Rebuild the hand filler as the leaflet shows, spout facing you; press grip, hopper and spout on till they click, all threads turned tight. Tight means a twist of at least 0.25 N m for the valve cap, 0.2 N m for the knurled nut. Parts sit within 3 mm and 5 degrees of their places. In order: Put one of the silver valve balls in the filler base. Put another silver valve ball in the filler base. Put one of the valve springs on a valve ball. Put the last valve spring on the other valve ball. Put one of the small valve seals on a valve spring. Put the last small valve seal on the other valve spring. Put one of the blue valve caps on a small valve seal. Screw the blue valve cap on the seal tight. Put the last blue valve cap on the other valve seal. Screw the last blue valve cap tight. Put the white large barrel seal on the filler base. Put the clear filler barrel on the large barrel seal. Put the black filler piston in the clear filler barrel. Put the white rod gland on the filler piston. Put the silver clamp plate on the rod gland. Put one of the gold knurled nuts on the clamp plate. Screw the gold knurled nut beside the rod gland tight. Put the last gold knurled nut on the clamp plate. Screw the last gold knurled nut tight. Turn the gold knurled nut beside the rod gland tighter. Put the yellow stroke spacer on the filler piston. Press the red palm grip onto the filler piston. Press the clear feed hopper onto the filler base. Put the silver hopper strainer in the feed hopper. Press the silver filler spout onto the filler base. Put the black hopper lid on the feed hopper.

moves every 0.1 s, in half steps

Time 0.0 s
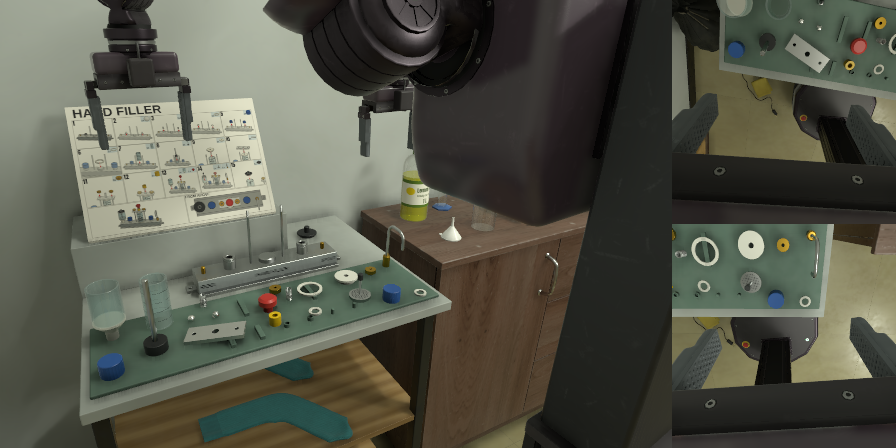C523 R527557475500600500585500552110e588440456 L428542422500600500585500553110e452451352

R503498499 L503498499
B501501494
B504502480
B507503462
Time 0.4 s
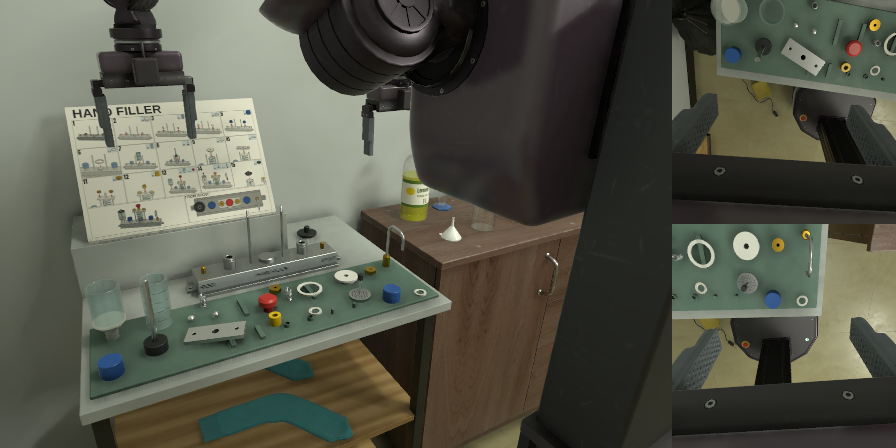C523 R531557476500600500587500549110e590440456 L429541427500600500587499549110e450451355

B509505448
R505502503 B511506442
B511505444
L503498495 B509504453
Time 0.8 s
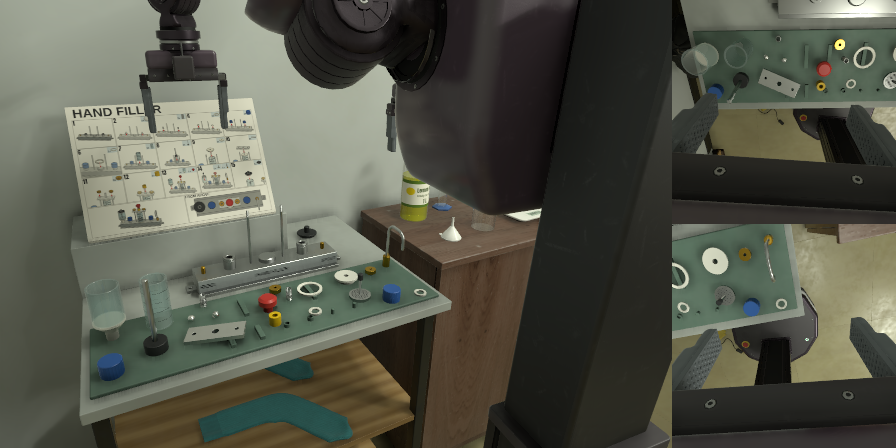C523 R545557485500600500594500533110e599440453 L436542454500600500594500534110e445451378

B506503468
B502501486
hold
hold
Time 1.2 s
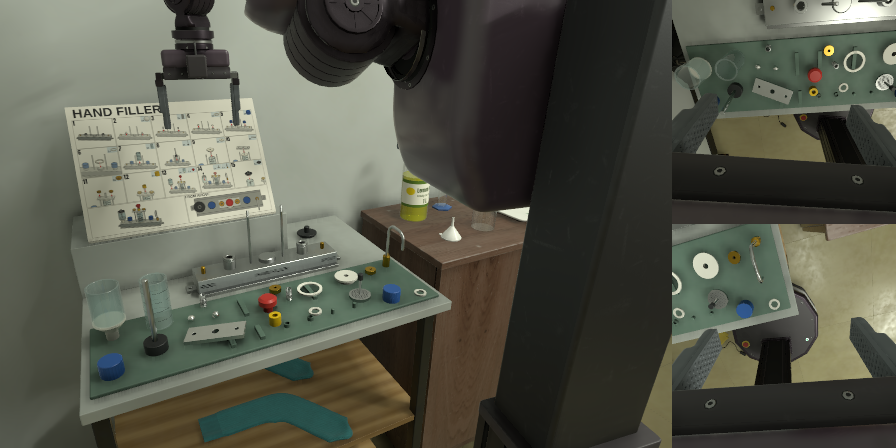C523 R549557485500600500595500530110e603439452 L439541458500600500595500530110e444451385

hold
hold
hold
hold
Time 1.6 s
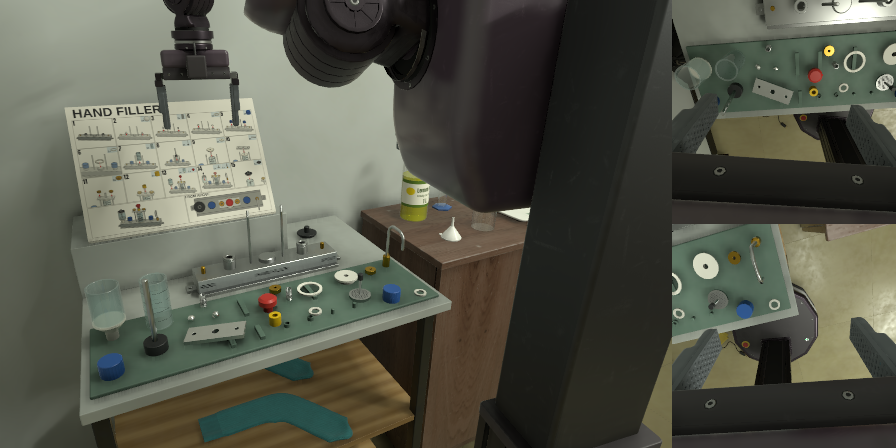C523 R549557486500600500595500530110e603440452 L439542459500600500595500530110e444451385

hold
hold
hold
hold
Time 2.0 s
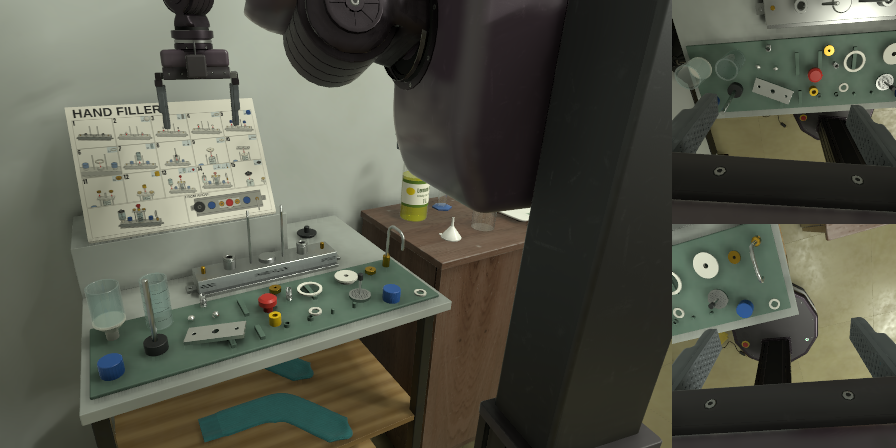C523 R549557485500600500595500530110e603439452 L439542459500600500595500530110e444451385

L501498498
L496496495
L489496491502502501500
L481494485503502502500
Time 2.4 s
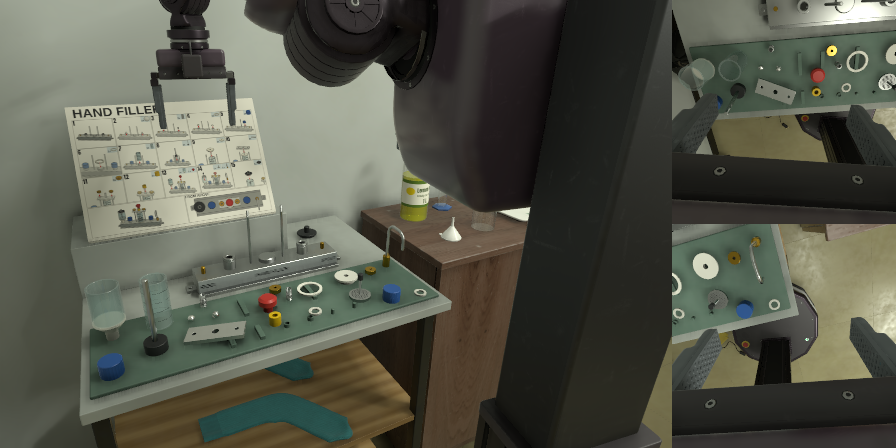C523 R549557485500600500595500530110e603440452 L437541458500600501596500529110e444452384

L474492481503502502500
L469492475503502502500
L464492471506500502500
L460494469506498502500
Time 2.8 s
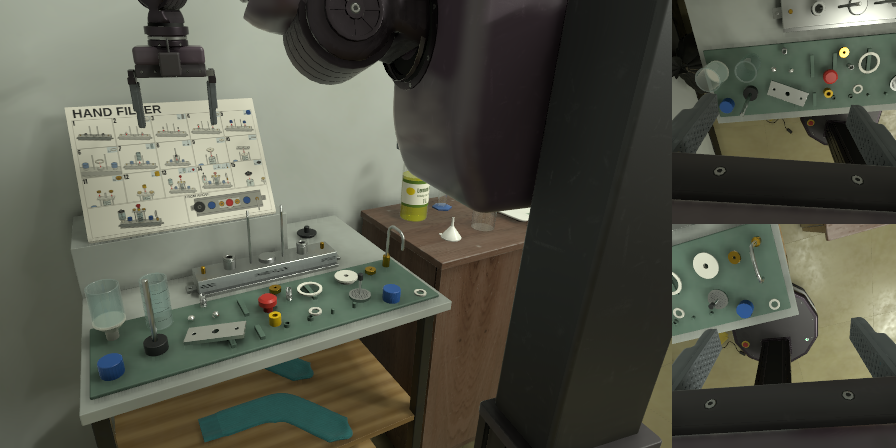C523 R549557485500600500595500530110e603440452 L429540452499600505596500529110e442453377

L457496464506498502500e494508465
L457500460507496500500e495508463
L459504456506496499500e491516458
L460508455506496499500e489524459
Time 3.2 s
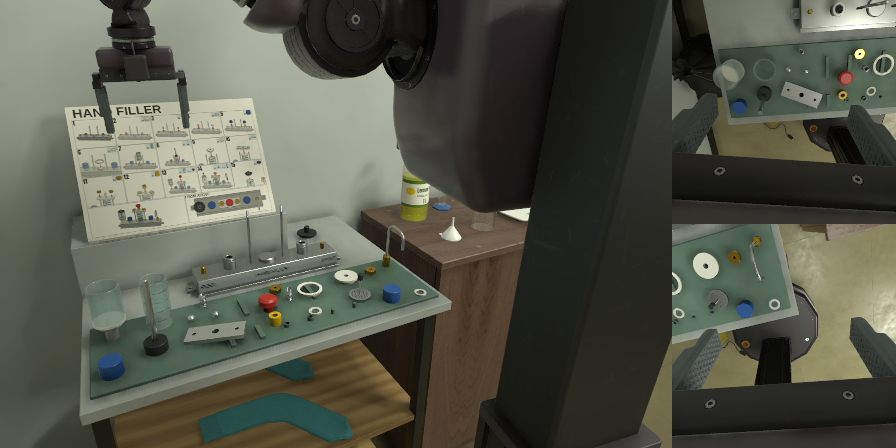C523 R549557485500600500595500530110e603440452 L419541444500600509595497531110e440456367

L464516452507498497500e488528456
L469524453508500496500e486534455
L476530456506502494500e486540460
L486538460507504493500e485544464
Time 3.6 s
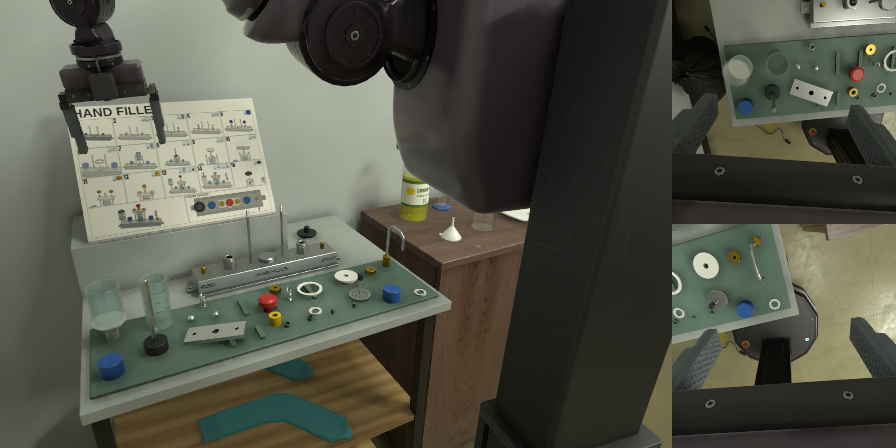C523 R548557485500600500595500530110e603440452 L412547434504599515595491530110e438464356

L494544465507506493500e484550466
L504550472506508492500e483556472
L515556481507512490500e483560479
L523560491507514490500e482564488
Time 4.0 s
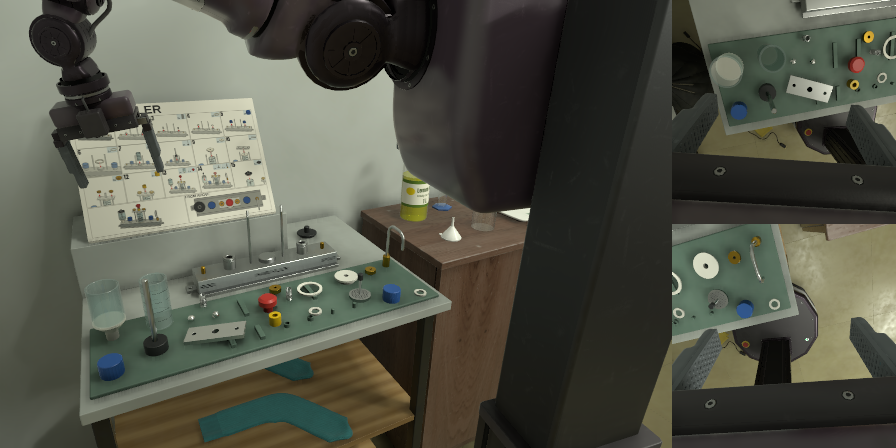C523 R549557485500600500595500530110e603440452 L413559429513597520596483522110e435476348

L532560499507514490500e482566495
L539558506505514489500e482566502
L545556515505516489500e482564510
L551552524507520490500e483558518
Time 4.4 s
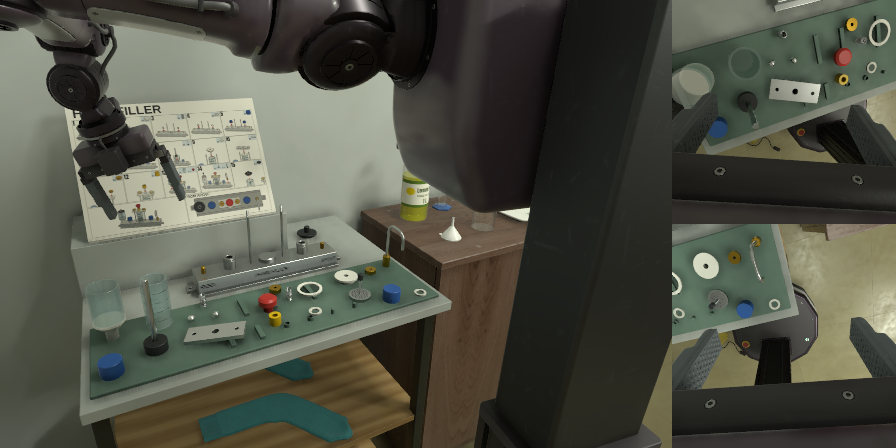C523 R548557485500600500595500530110e603440452 L421572432524595522596474509110e431489348

L554548531506522492500e483554529
L559544534503524495500e482550538
L558536536504528498500e483544544
L557530537504530498500e486538546
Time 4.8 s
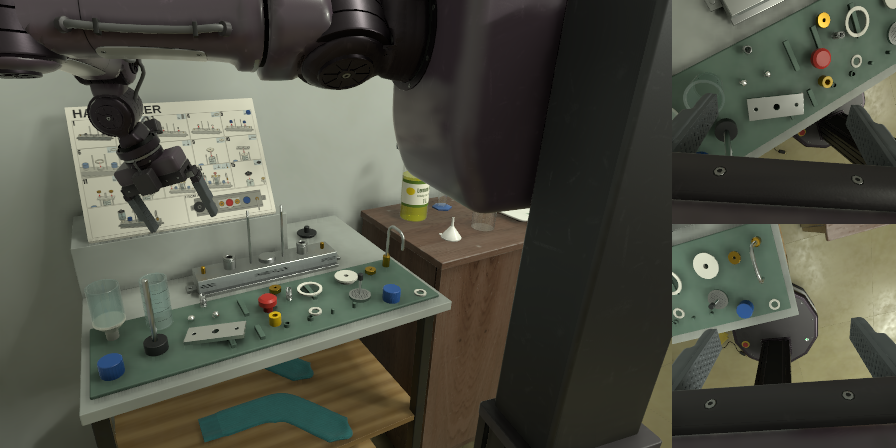C523 R549557485500600500595500530110e603440452 L433582440532593519595470489110e428499355

L553526535503530502500e489532550
Re495498504 L549520535502530504500e489518553
L544514531503532507500e490512556
L537508534502534511500e491504561
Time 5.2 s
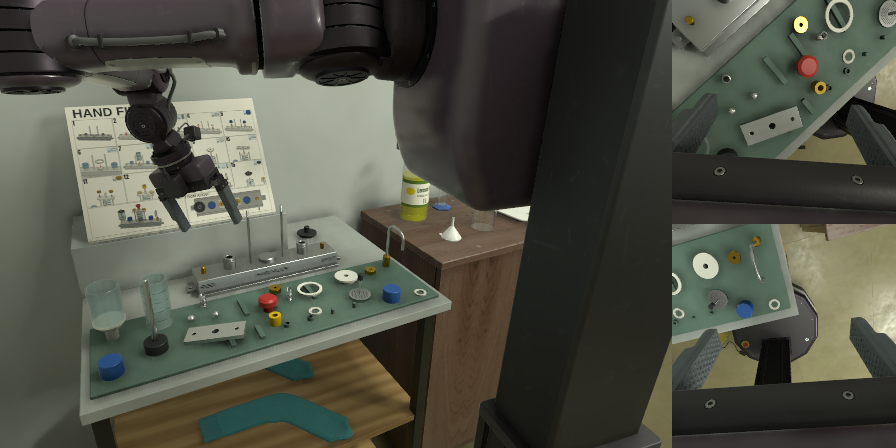C523 R549557485500600500595500530110e603439452 L443586448532594513590474466110e426504365

L532506528499532512500e493494558
L522504522499528512500e497488551
L513498520500526514500e497484548
L506496516499526516500e500480548
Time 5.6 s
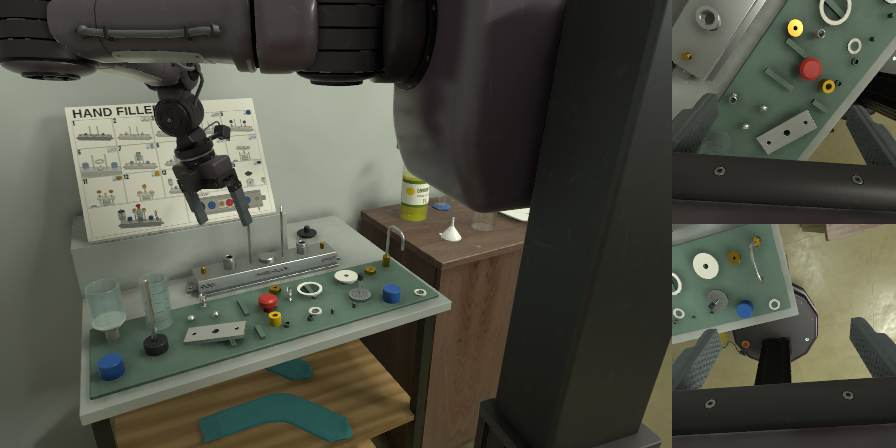C523 R549557485500600500595500530110e603440452 L446587453524597507583483447110e425502376

L498494513499524516500e503478543
L495492511499522516500e505478539
L491490511499520516500e504474534
L488488507499516516500e506472530
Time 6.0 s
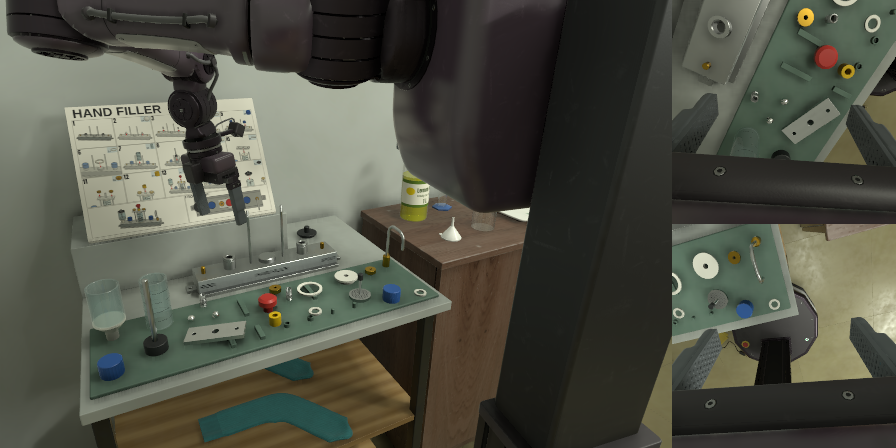C523 R549557485500600500595500530110e603440452 L444586456513599502575492434110e426496383

L487488506500514514500e507476529
L488488504498512513500e505478522
L486488503498510513500e506480523
L488488504498508511500e506484520
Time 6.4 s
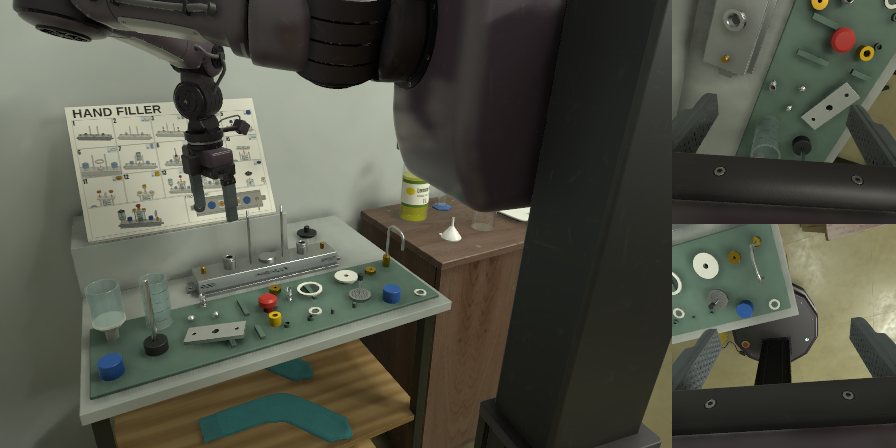C523 R549557485500600500595500530110e603439452 L441583457504600501569498428110e427491387

L492490502500506507500e506484516
L494492501499506504500e504488512
L497494498499504504500
hold
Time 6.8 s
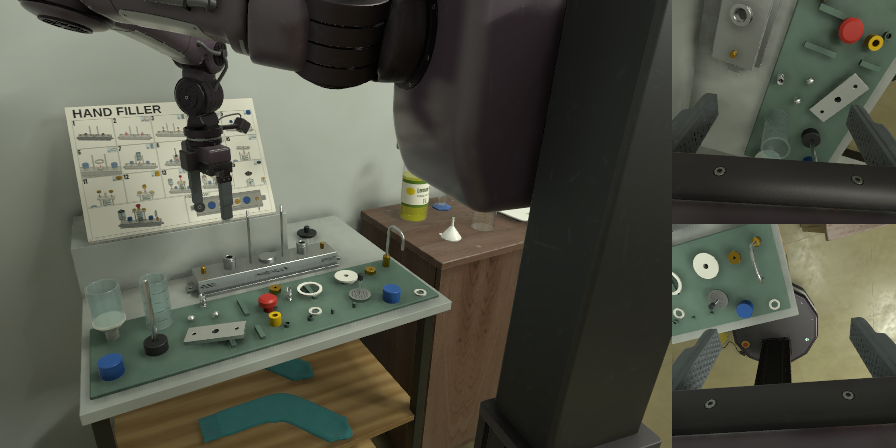C523 R549557485500600500595500530110e603439452 L439582457500600500567500425110e427489389

hold
L503498499
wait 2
L506496499
hold
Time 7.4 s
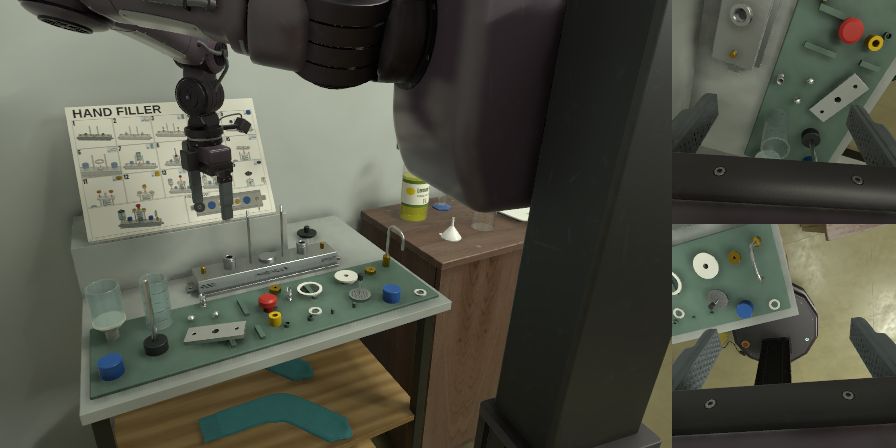C523 R549557485500600500595500530110e603439452 L439582458500600500567500425110e427489389

hold
R512498501500516500500 L502480497500500500460
R524496504500532500500 L500472493500502500460
R543494507500538500500e540508512 L493506478500506500460
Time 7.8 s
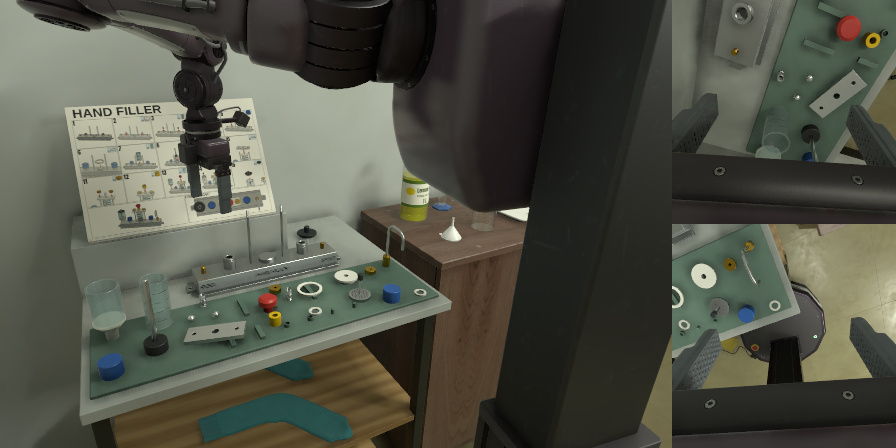C523 R552557486500600500599500515110e605440452 L439579457500600500566500425110e427488387

R557490511500538500500e559514515 L488552463500510500500
R569488515500538500500e573520517 L484578458500512500460
R579488518500538500500e582524513 L483584460500512500460e494536484
R585488520500536500500e587530510 L482584462500512500460e495544482
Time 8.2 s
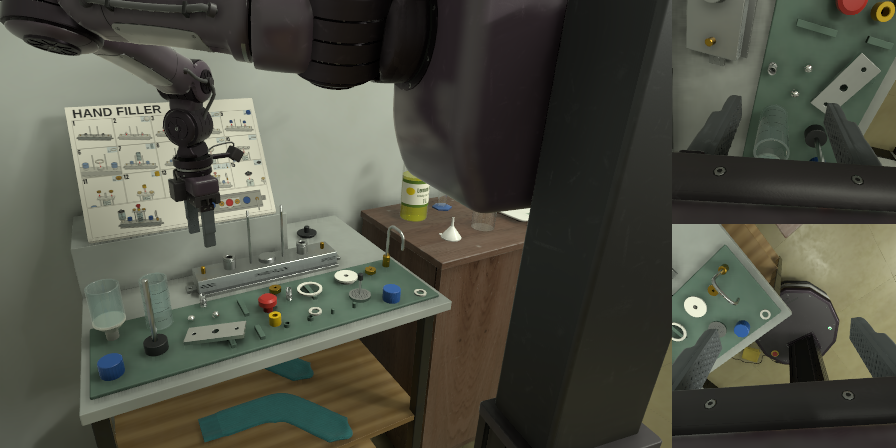C523 R567554490500600500599500485110e622443455 L435597448500600499559499419070e426495383

R588486520500536500500e588536505 L483584460502512501460e497544483
R585486520501538498500e581538501 L482584462502512501464e499536487
R582486518501538498500e570540499 L484582463500512500500
R573488517501536498500e562540497 L486574467500510500500
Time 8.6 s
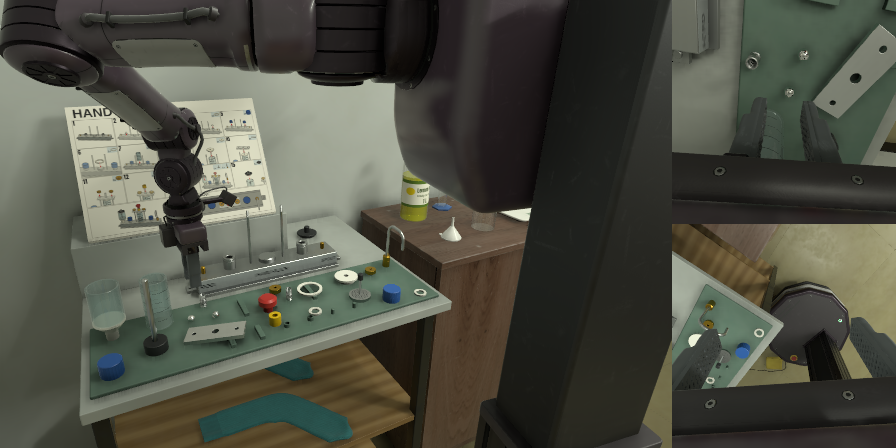C523 R585551495500600500591500458110e642452454 L431616440500600499551499414028e425503380

R562490515500536500500e552542501 L489562473502508501500
R546494511498538499500e542542506 L494546484e502524504
R530496505499536497500e523532508 L498530492500502500500
R516498501501522498500 L501514496
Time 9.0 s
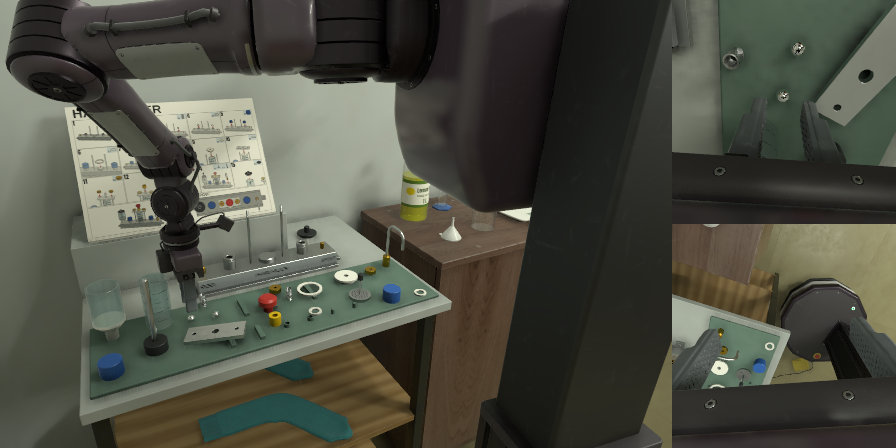C523 R594550497500600500576500435110e652461454 L429625437500600499548499412028e426507380

hold
hold
hold
R501498498
hold
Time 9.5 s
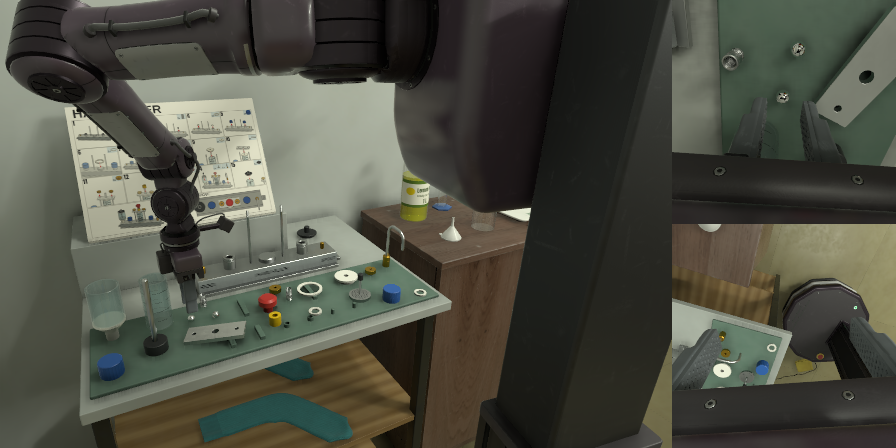C523 R594550497500600500576500435110e652461454 L429625437500600500548500412028e426507381

hold
R504498498 L501498498
hold
R502498497
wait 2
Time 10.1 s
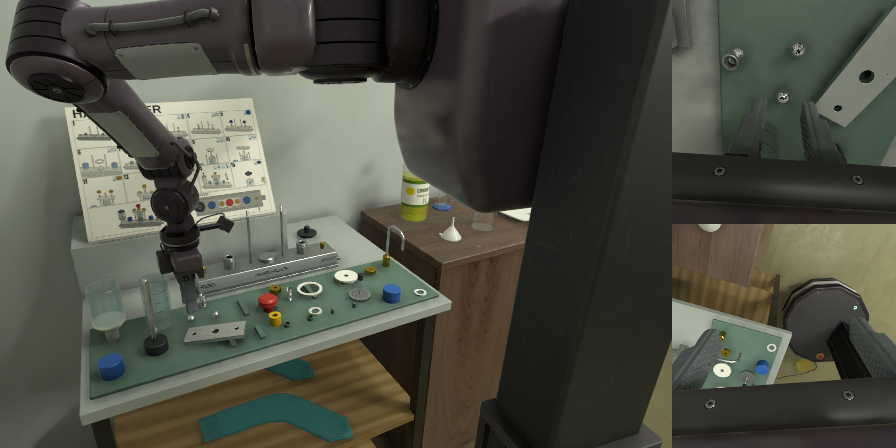C523 R594550497500600500576500435110e653461454 L429625437500600500548500412028e426507381

L500514500
L498530499
L499532497
L501526498
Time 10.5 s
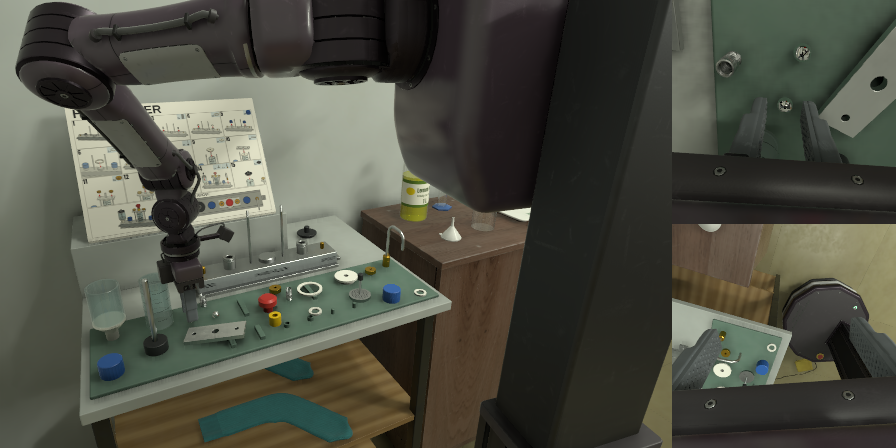C523 R594550497500600500576500435110e653461454 L429631437500600499548499412028e426509383

L504516498
L503504499503500499500
hold
L501496498500500500482
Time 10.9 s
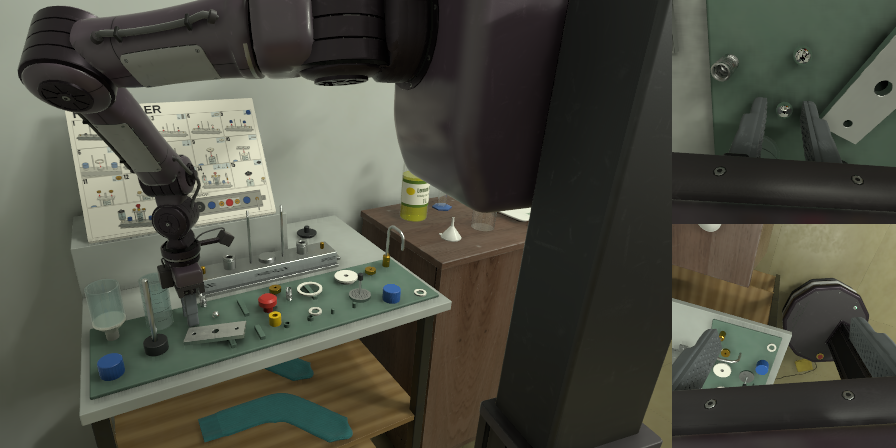C523 R594550497500600500576500435110e653461454 L429632437500600500548500412028e426510384

L501498498
hold
hold
hold
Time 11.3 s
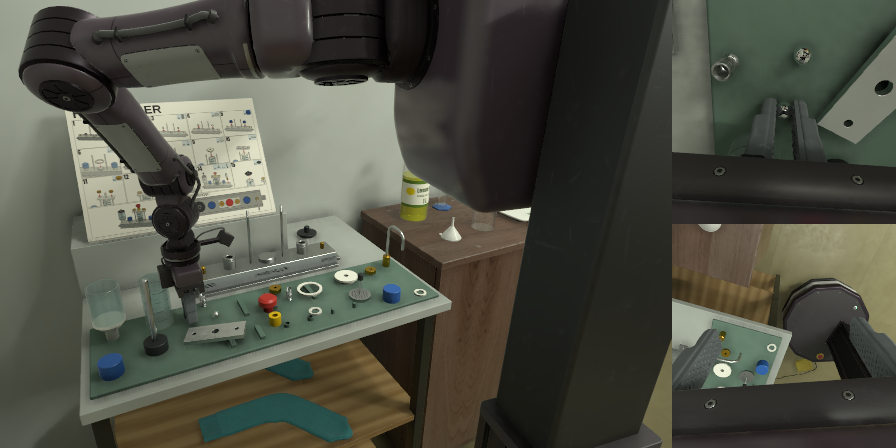C523 R594550497500600500576500435110e653461454 L429633437500600500548500412013e426510384

L503498499502500501497
L503498499502500501497
L501498498500500500497
hold
hold
